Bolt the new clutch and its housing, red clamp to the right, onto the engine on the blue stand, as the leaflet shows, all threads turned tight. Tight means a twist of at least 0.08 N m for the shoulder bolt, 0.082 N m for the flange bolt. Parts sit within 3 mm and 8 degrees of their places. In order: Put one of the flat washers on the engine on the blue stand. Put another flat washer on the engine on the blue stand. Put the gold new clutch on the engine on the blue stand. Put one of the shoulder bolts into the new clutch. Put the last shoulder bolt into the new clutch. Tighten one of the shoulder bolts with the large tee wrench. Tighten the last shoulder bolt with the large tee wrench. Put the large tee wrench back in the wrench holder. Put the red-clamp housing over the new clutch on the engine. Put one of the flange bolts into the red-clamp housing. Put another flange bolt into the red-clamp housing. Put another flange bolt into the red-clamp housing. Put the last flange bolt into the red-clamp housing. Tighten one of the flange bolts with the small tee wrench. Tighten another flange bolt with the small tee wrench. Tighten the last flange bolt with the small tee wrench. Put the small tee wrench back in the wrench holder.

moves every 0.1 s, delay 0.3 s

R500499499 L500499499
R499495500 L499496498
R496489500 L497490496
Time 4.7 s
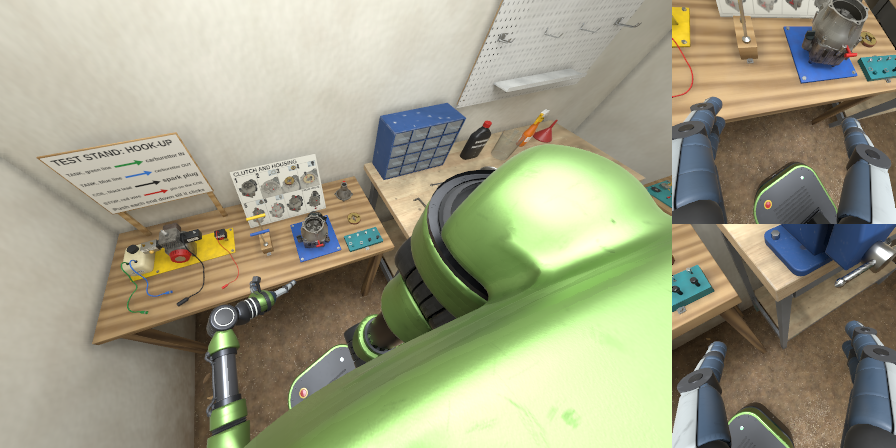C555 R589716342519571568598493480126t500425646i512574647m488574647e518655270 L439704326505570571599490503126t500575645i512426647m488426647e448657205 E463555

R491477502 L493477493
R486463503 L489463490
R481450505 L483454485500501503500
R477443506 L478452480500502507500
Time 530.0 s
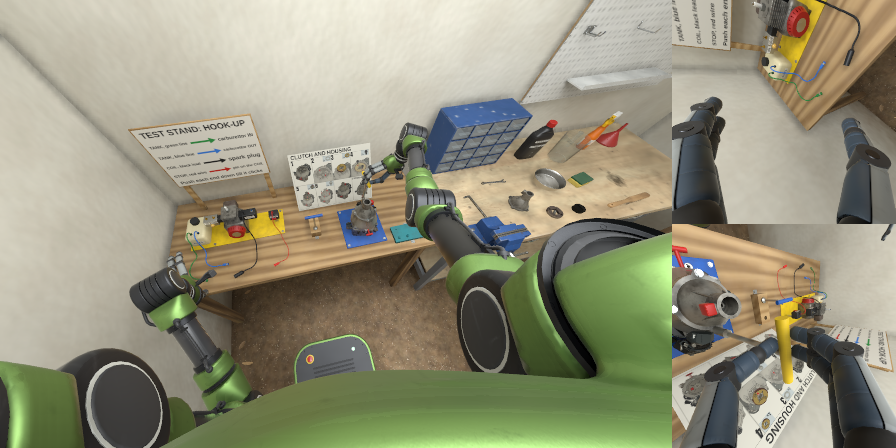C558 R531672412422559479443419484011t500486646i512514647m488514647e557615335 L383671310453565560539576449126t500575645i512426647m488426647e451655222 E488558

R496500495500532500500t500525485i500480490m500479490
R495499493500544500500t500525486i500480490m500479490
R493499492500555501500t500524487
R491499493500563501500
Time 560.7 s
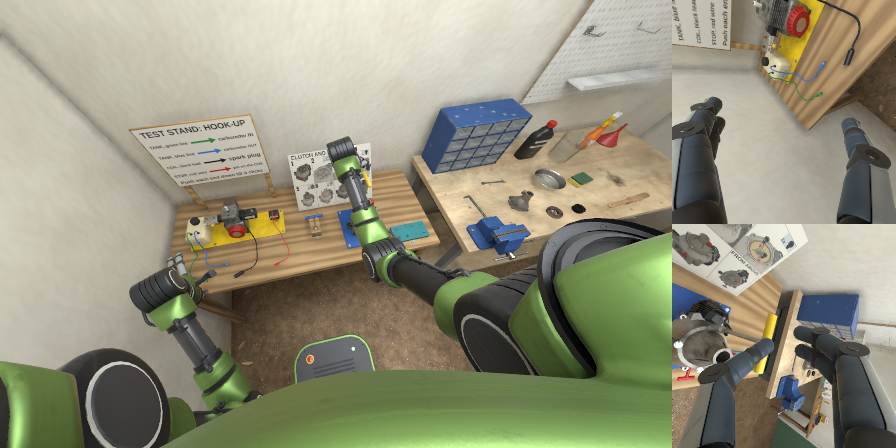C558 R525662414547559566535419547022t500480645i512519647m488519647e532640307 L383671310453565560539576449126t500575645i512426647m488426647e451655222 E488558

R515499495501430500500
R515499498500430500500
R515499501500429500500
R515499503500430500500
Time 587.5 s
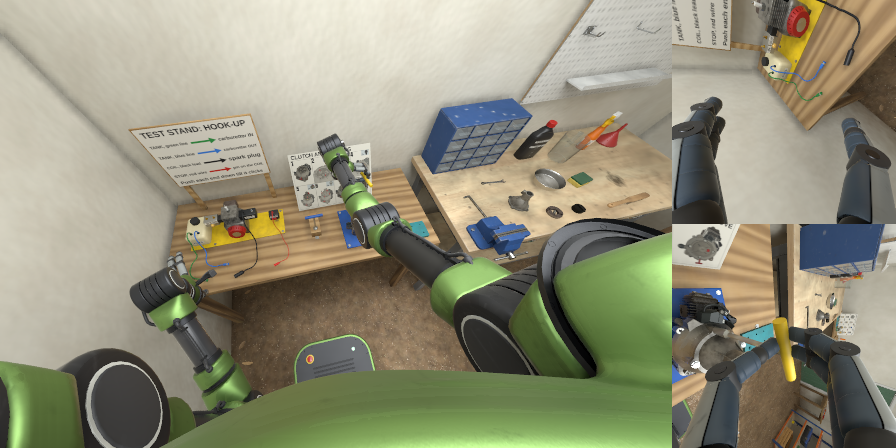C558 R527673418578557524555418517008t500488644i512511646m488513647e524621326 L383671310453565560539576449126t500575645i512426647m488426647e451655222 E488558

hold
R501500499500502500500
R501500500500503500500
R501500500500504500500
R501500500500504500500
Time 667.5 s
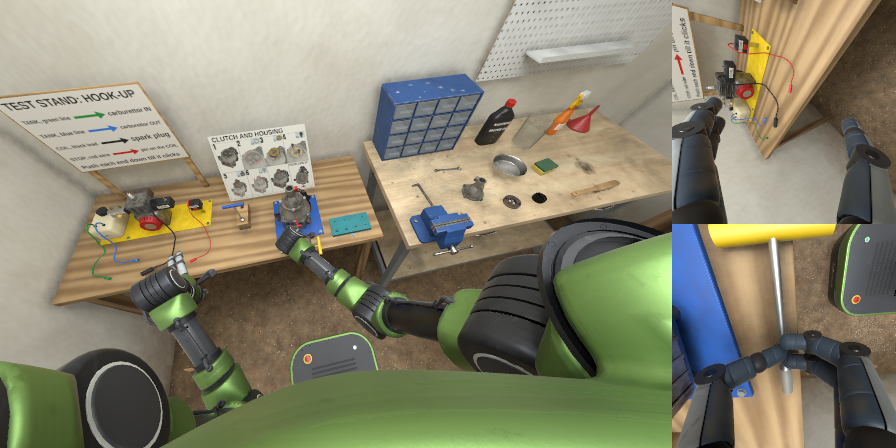C558 R456718355499600503521503402000t500494629i512505631m488505631e525650280 L383671311453565560539576449126t500575645i512426647m488426647e451655223 E488558

hold
R501497499t500499500i500501500m500500499
R501493499t500495500i500505500m500505500
R501486498t500489500i500511500m500512500
R501476496t500488501i500513501m500513501
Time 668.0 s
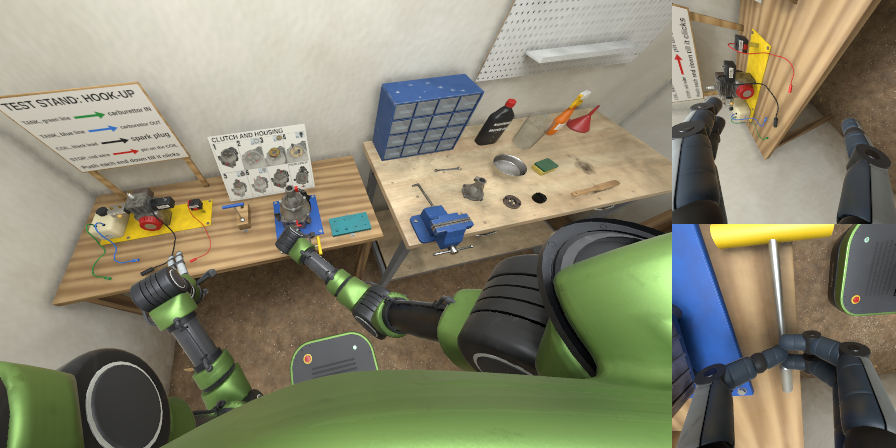C558 R456717355499600503521503402000t500495629i512504630m488504630e525650280 L383671311453565560539576449126t500575645i512426647m488426647e451655223 E488558

R502466494t500491501
R502459492i500505500
R502452492t500497500
R502448490
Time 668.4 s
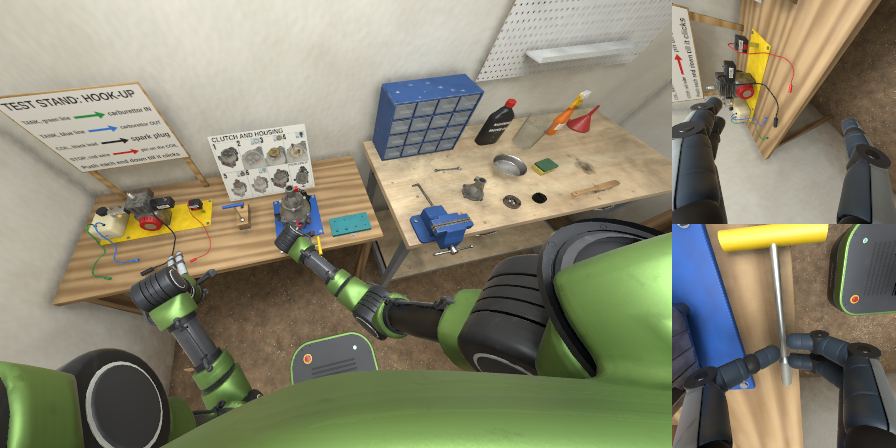C558 R457713355499600503521503402010t500486629i512513630m488513630e525650279 L383671311453565560539576449126t500575645i512426647m488426647e451655223 E488558

R502451488
R502459489
R501471492
R501484495
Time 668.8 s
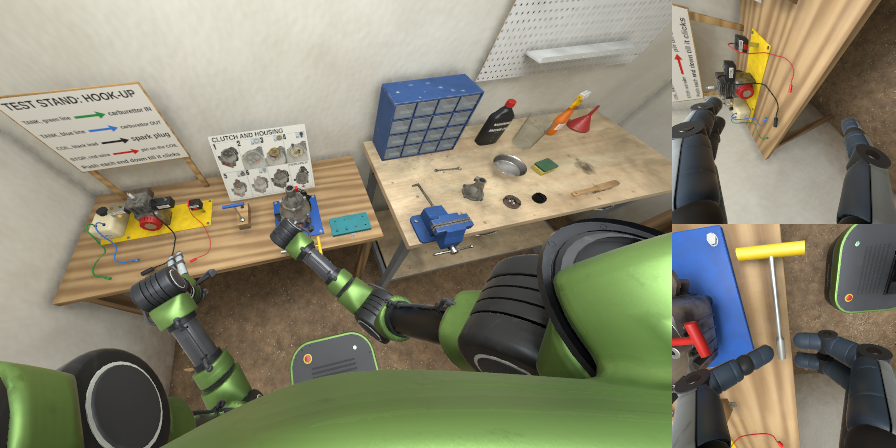C558 R457696352499600503521503402020t500481629i512518630m488517631e527651277 L383671311453565560539576449126t500575645i512426647m488426647e451655223 E488558

hold
hold
hold
Ri500501500
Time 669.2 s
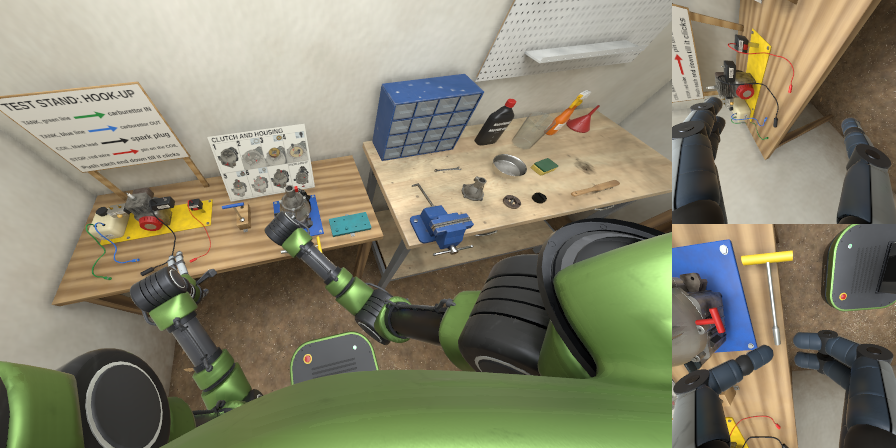C558 R457687350499600503521503402020t500481629i512518630m488517631e526651277 L383671311453565560539576449126t500575645i512426647m488426647e451655223 E488558

Rt500494506i500506506m500506505
Rt500478515i500522515m500522514
Rt500458517i500541517m500542517
Rt500453510i500547510m500547510
Ri500532502m500532502
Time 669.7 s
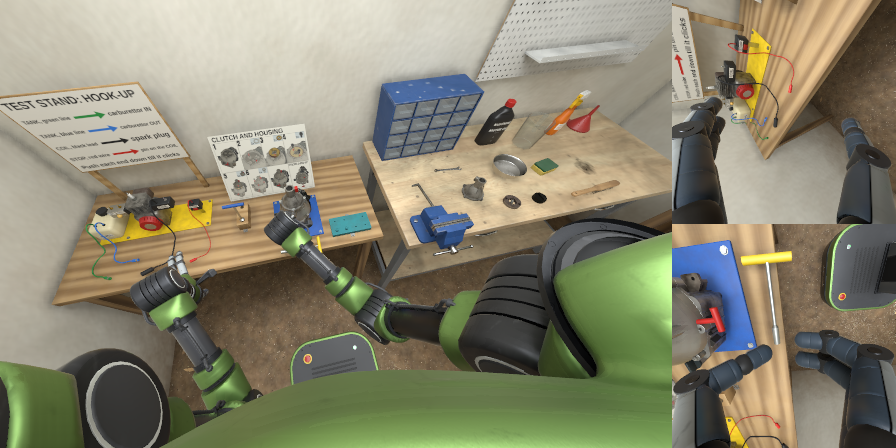C558 R457687349499600503521503402034t500474636i512525637m488524637e526651277 L383671311453565560539576449126t500575645i512426647m488426647e451655223 E488558

Ri500517498m500517498
Rt500494498i500508498m500508498
Rt500497499
Rt500502500i500498500m500498500
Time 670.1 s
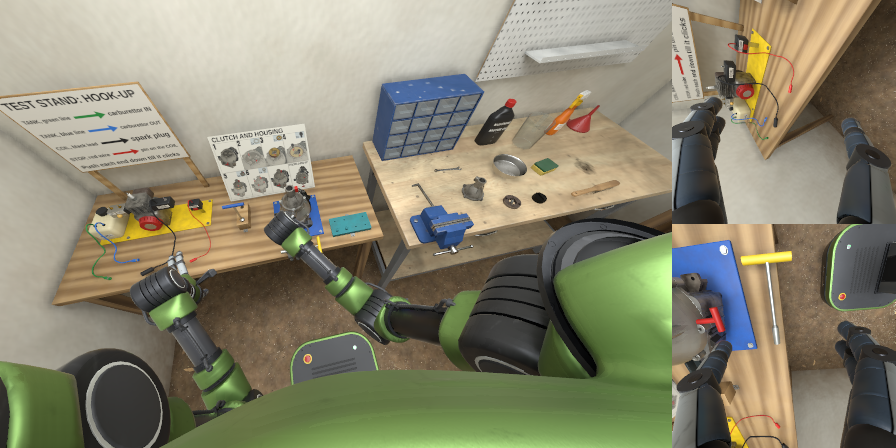C558 R457687349499600503521503402122t500429647i512568648m488568648e526651277 L383671311453565560539576449126t500575645i512426647m488426647e451655223 E488558

Rt500512500i500488500m500488500
hold
Rt500511499i500490499m500490499
Rt500510499i500490499m500490499
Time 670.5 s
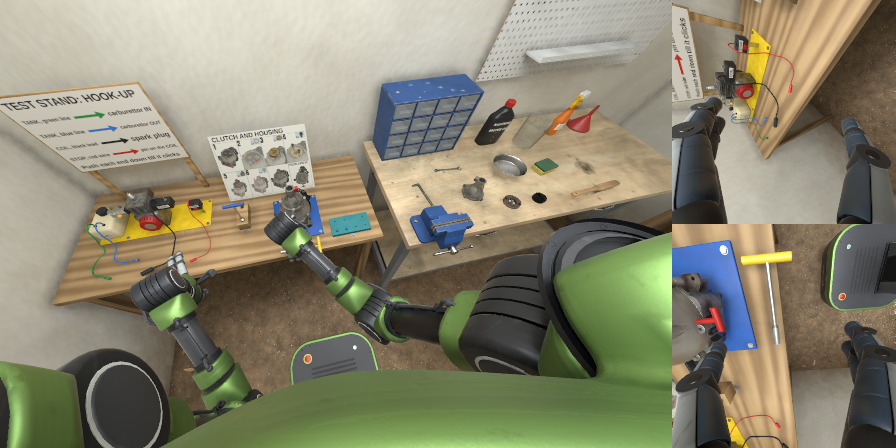C558 R457687349499600503521503402126t500427646i512571647m488571647e526651277 L383671311453565560539576449126t500575645i512426647m488426647e451655223 E488558

Rt500511500i500489500m500489500
Rt500512500i500488500m500488500
Rt500513500i500487500m500487500
Rt500512500i500488500m500488500
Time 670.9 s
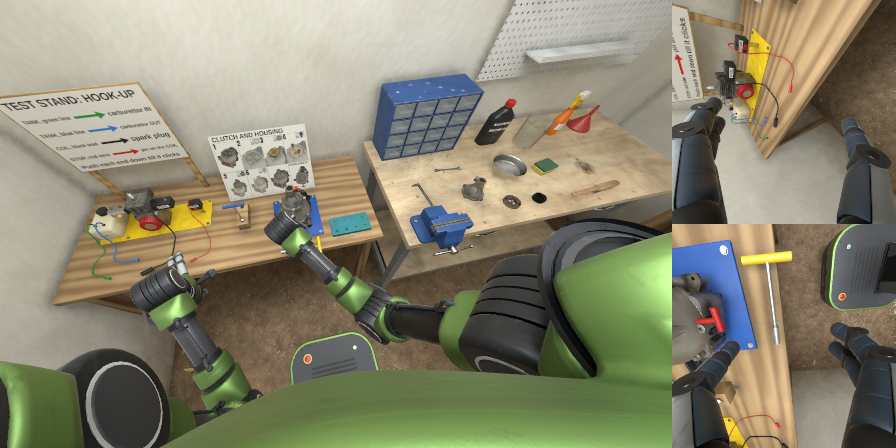C558 R457687349499600503521503402093t500444645i512554646m488554646e526651277 L383671311453565560539576449126t500575645i512426647m488426647e451655223 E488558

Rt500512500i500488500m500488500
Rt500512500i500488500m500488500
Rt500512500i500488500m500488500
Rt500512500i500488500m500488500
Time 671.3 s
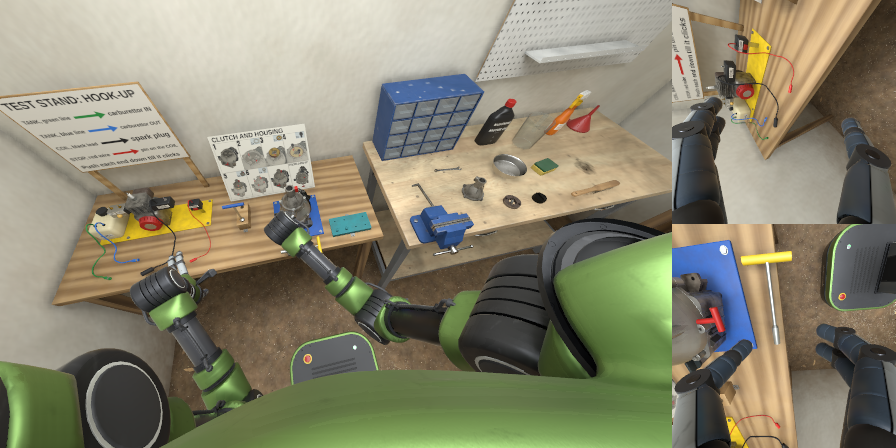C558 R457687349499600503521503402064t500459645i512540647m488540647e526651277 L383671311453565560539576449126t500575645i512426647m488426647e451655223 E488558

Rt500512500i500488500m500488500
Rt500512500i500488500m500488500
Rt500504500i500498500m500498500
Rt500511497i500492498m500492498
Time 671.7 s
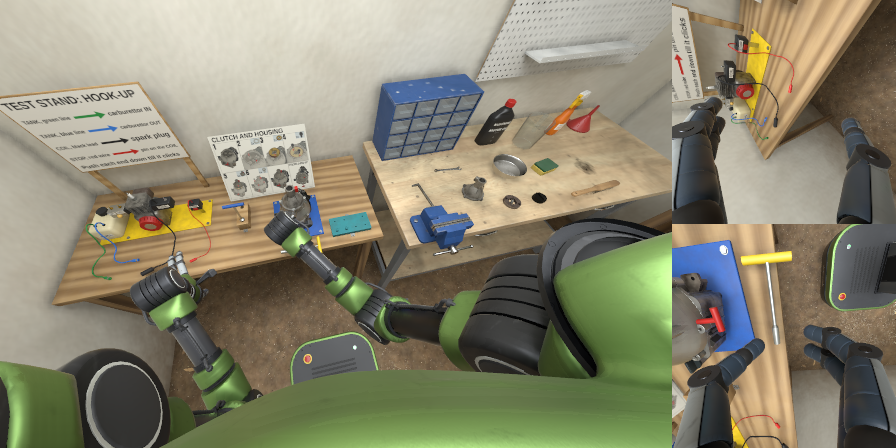C558 R457687349499600503521503402039t500472646i512528647m488528647e526651277 L383671311453565560539576449126t500575645i512426647m488426647e451655223 E488558

Rt500504500i500495500m500495500
Rt500510497i500492498m500492498
Rt500499501i500500501m500500501
Rt500503499i500497499m500497499
